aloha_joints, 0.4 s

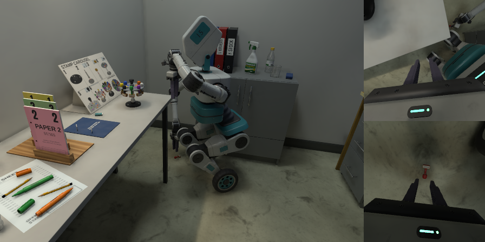R joints 32 45 -117 78 -155 28 68, 182 -326 105, 0 0 -100, -31 95 0, 38. L joints 120 31 -77 113 125 -104 48, 306 94 803, 0 -1 -100, -67 -74 0, 32. Torso joints 13. Base. Camera 659 1444 1313, -26 -86 -44, -96 28 2
[2.087, 0.541, -1.344, 1.975, 2.188, -1.807, 0.831, 0.25, 0.566, 0.791, -2.048, 1.363, -2.697, 0.484, 1.190, 0.30, 0.013, 0.000, 0.000, 0.000]

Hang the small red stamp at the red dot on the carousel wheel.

[2.086, 0.541, -1.345, 1.977, 2.187, -1.806, 0.831, 0.25, 0.557, 0.775, -2.046, 1.337, -2.691, 0.472, 1.187, 0.30, 0.013, 0.000, 0.000, 0.000]
